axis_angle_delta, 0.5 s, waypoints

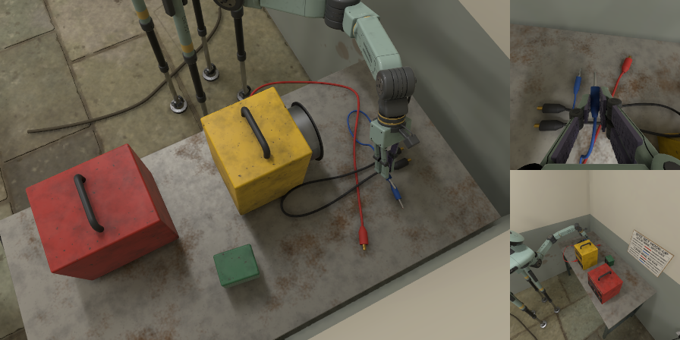R 935 -201 120, 41 -31 -86, -41 -90 13, 14. Base. Camera 904 -691 1082, -23 26 -94, 77 63 -1

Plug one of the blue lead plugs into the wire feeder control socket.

position: -17.0 3.3 8.3; rotation: 0.27 0.08 0.96 24.5; gripper: 0.0
base: 0.0 0.0 0.0
